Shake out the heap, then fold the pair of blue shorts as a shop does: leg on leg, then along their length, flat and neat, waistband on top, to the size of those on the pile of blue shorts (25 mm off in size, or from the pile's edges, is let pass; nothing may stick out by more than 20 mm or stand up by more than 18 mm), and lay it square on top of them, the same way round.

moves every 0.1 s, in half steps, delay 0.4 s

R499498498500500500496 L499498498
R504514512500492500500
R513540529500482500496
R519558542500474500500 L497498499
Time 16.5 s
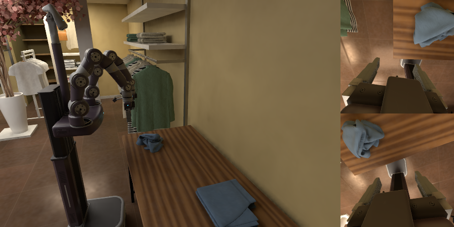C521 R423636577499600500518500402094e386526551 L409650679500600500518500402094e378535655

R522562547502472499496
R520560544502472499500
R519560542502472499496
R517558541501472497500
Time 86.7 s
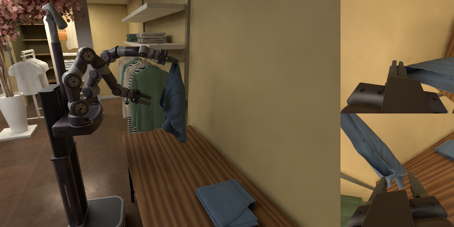C521 R462605581589541521508531405060e377525546 L509540601595529510471596497006e388532614

hold
hold
hold
hold
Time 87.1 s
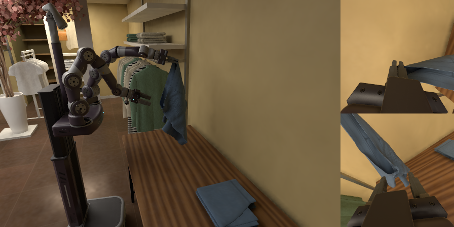C521 R462605581589541521508531405060e377525546 L509540601595529510471596497006e388532614

hold
hold
hold
hold
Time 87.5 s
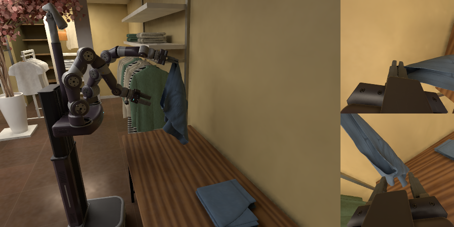C521 R462605581589541521508531405060e377525546 L509540601595529510471596497006e388532614

hold
hold
hold
hold
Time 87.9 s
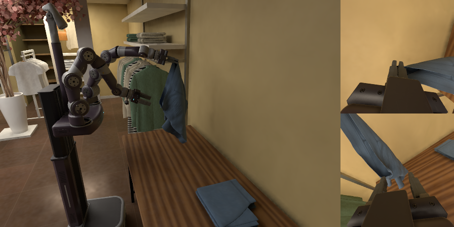C521 R462605581589541521508531405060e377525546 L509540601595529510471596497006e388532614

hold
hold
hold
hold
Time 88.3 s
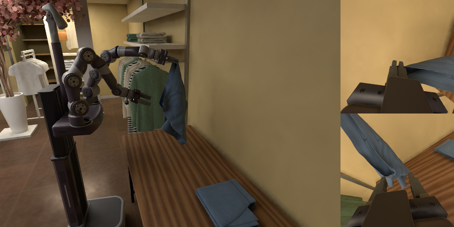C521 R462605581589541521508531405060e377525546 L509540601595529510471596497006e388532614

hold
hold
hold
hold
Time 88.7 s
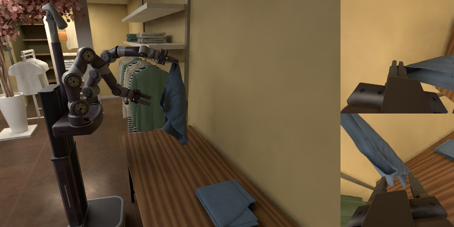C521 R462605581589541521508531405060e377525546 L509540601595529510471596497006e388532614

hold
hold
hold
hold
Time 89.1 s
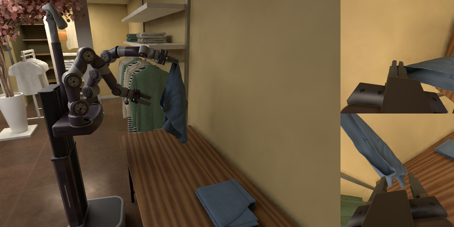C521 R462605581589541521508531405060e377525546 L509540601595529510471596497006e388532614

hold
hold
hold
hold
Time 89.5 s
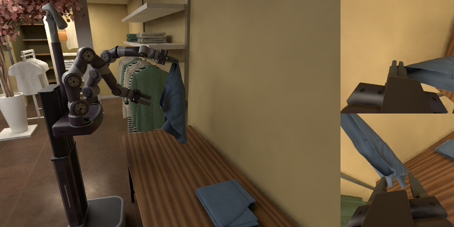C521 R462605581589541521508531405060e377525546 L509540601595529510471596497006e388532614

hold
hold
hold
hold
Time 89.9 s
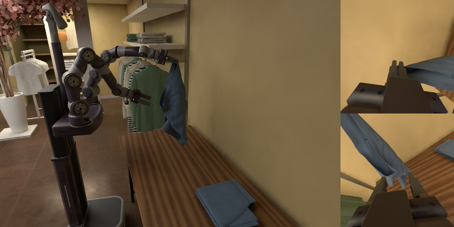C521 R462605581589541521508531405060e377525546 L509540601595529510471596497006e388532614

hold
hold
hold
hold
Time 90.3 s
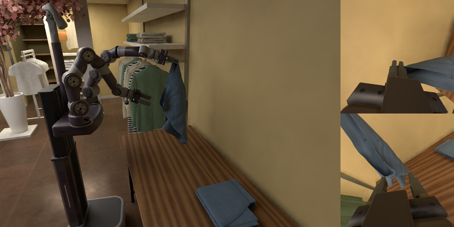C521 R462605581589541521508531405060e377525546 L509540601595529510471596497006e388532614

hold
hold
hold
hold
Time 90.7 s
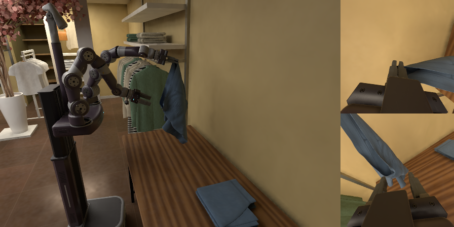C521 R462605581589541521508531405060e377525546 L509540601595529510471596497006e388532614

hold
hold
hold
hold
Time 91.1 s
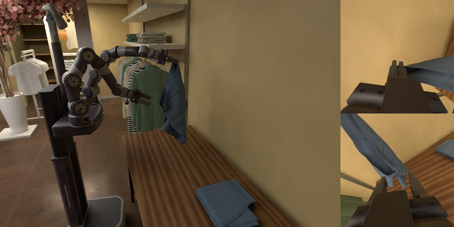C521 R462605581589541521508531405060e377525546 L509540601595529510471596497006e388532614

hold
hold
hold
hold
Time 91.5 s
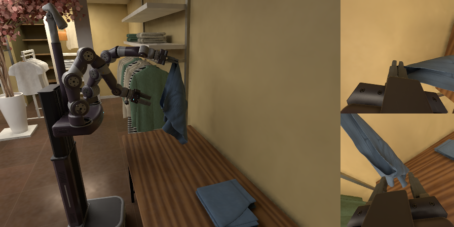C521 R462605581589541521508531405060e377525546 L509540601595529510471596497006e388532614

hold
hold
hold
hold
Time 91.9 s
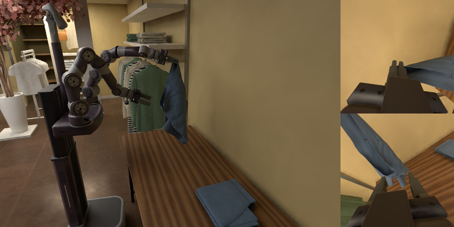C521 R462605581589541521508531405060e377525546 L509540601595529510471596497006e388532614

hold
hold
hold
hold
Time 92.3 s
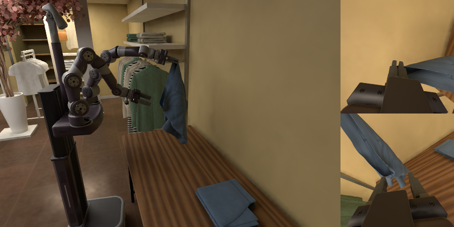C521 R462605581589541521508531405060e377525546 L509540601595529510471596497006e388532614

hold
hold
hold
hold
